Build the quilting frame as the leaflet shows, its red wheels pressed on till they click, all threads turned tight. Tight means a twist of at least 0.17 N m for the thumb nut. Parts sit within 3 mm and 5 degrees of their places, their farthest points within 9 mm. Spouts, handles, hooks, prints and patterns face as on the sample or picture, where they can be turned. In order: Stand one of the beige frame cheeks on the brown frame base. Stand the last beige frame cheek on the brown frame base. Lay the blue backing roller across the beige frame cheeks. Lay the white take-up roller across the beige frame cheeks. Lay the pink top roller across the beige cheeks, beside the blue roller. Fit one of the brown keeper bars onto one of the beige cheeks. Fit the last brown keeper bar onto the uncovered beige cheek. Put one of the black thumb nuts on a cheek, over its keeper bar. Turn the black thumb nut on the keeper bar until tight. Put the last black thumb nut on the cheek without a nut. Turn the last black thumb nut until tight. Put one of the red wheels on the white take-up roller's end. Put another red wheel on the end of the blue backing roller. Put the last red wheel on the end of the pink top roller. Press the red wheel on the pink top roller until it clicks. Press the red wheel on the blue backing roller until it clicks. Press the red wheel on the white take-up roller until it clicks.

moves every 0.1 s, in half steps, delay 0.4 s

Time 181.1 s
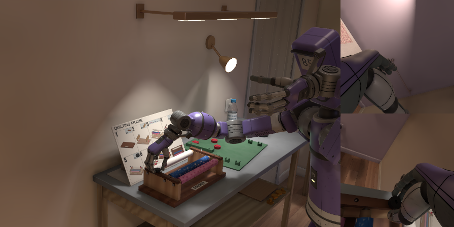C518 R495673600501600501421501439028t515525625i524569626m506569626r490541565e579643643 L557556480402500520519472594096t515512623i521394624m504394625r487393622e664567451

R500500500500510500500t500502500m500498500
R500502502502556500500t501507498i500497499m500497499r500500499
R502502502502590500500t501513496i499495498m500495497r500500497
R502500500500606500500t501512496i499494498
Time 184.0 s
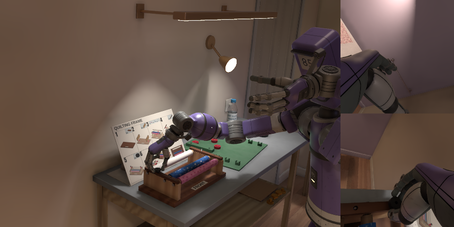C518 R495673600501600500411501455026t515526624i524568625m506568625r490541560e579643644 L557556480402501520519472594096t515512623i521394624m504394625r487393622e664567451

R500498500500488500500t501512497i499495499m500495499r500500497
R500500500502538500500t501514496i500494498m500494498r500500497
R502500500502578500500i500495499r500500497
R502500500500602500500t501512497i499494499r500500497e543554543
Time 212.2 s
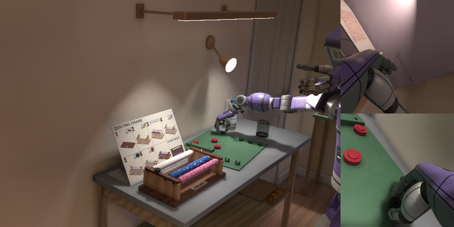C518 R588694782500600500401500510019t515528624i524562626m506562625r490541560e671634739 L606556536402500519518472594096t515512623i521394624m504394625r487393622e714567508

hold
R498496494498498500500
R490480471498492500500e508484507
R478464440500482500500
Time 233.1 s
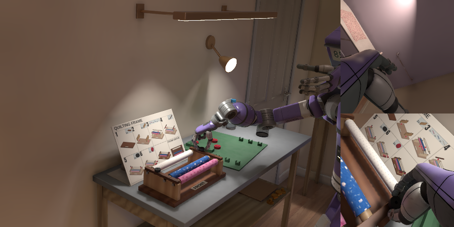C518 R546673660500600501400500500025t515527624i523567625m506566625r490541558e630646701 L606556536402501519518472594096t515512623i521394624m504394625r487393622e714567508

R498498498496404502500i500501500
R498498498498426502500t501506499i500498500m500498500r500500501
R500500500500474500500t500501500i500500501r500500501
R500498500500522500500i500501500
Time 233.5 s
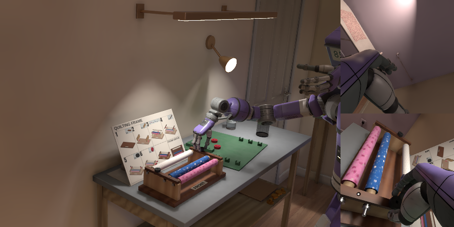C518 R546673660501600501430501428026t515526624i524567625m506568625r490540564e628641702 L607556536402500519518472594096t515512623i521394624m504394625r487393622e714567508

R502500502502568500500t500505499i500499499m500497499r500500499
R502500500502596500500t501511497i499495498m500495498r500500497e538542535
R500502498500610500500t501514497i499494499m500493498
R498500498498616500500t501511497r500500497
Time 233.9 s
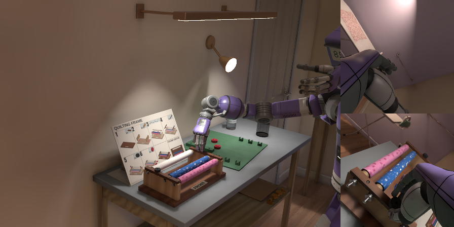C518 R546673660500600500449500414024t515527624i524567626m506566625r490540566e625638699 L606556536402501519518472594096t515512623i521394624m504394625r487393622e714567508

R498500500500622500500r500500497
R498500500500622500500t501512497i500495499m499492497
R498500500500618500500r500500497
R498500500500620500500e462492417
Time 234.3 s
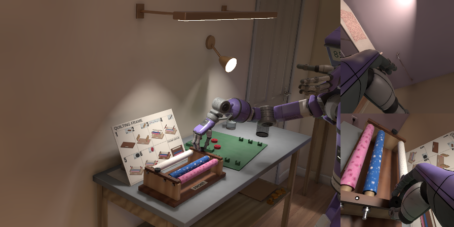C518 R546673660501600500405501470019t515530624i523565625m507565625r490540563e631645703 L607556536402500519518472594096t515512623i521394624m504394625r487393622e714567508

R500500502502620500500m500493498r500501497
R500500502502620500500
R500500500502604498500t500511497i500498499m500495498
R500500500502580498500t500510497i500499499r500501499
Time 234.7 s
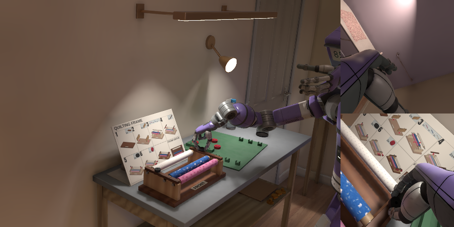C518 R546673660500600499414501551019t515530624i524564625m506564625r490540559e626647691 L607556536402501519518472594096t515512623i521394624m504394625r487393622e714567508

R502500500502548498500t500509498i500499500m500496499
Rm500495498r500501499
Rm500495498
R500500500500500500500t500506499i499499500m500496499
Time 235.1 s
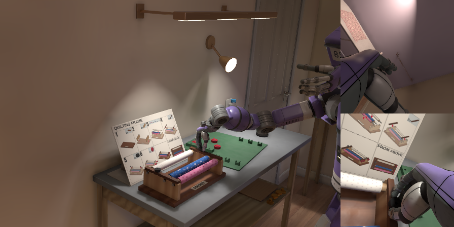C518 R546673660499600499469501595019t515529624i524563624m506564625r490542557e619641671 L606556536402501519518472594096t515512623i521394624m504394625r487393622e714567508

R500500500t500505499i499500500
Rt500505499m500497499r500500501
Rt500502499m500498499
R500502500t500500499i501500500m500500499r500500499
Rt500499500i501501500m500501500r500500499
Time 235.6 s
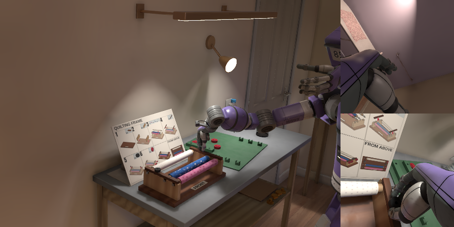C518 R546672660500600500478500598020t515529624i523565625m506565626r490543556e618639668 L606556536402501519518472594096t515512623i521394624m504394625r487393622e714567508

Rt500499500i500502500m500502500
Rt500498500i500503500m500503500
Rt500498500i500502500
Rt500498500
Rm500501500r500499502
R500500500500484500500r500499505
R500500500500460500500i500501500r500499505
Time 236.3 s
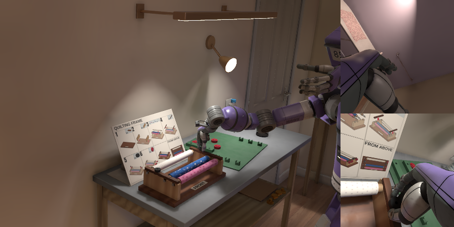C518 R546673660500600500478500598026t515526624i524567625m506568625r490543556e618639668 L606556536402501519518472594096t515512623i521394624m504394625r487393622e714567508

R500500502500428500500r500499506e520532578
R500500502500402500500r500499505
R502502502500388500500r500499504
R502502500500382500500
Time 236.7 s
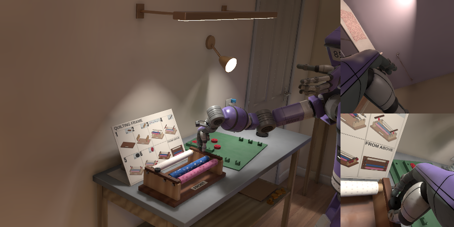C518 R546673660500600500471500596028t515526624i524568625m506569625r490541559e619641672 L606556536402501519518472594096t515512623i521394624m504394625r487393622e714567508

R500500500498380500500r500500501
R500498500498382500500e532490579
R500498502498382500500
R500498502498380500500
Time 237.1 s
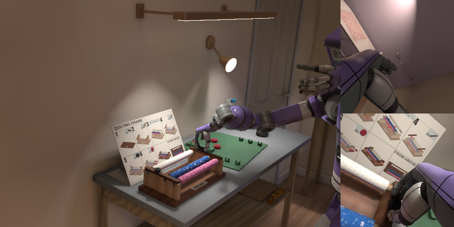C518 R546673660500600500416500555028t515525624i524569625m506569625r490540565e626647692 L606556536402500519518472594096t515512623i521394624m504394625r487393622e714567508

R498498502498380500500
R496498502498384502500
R496496500496398502500t500504500i500496500m500495500
R498498498498420500500
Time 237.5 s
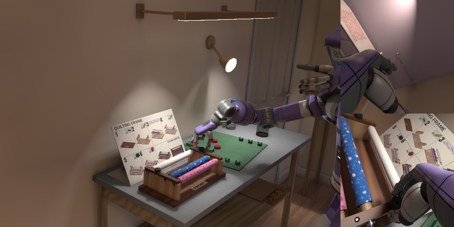C518 R546673660500600501403501475028t515525624i524569625m506569625r490540566e631644704 L607556536402500519518472594096t515512623i521394624m504394625r487393622e714567508

R500500498500464500500t500501500i499500500m500499500
R500500500500514500500t501505499i499499500m500499499r500500499
R500502502500560500500t501510497i499496499m500496498r500500497
R500500500500592500500t501507498i500497499m500497499e538546535
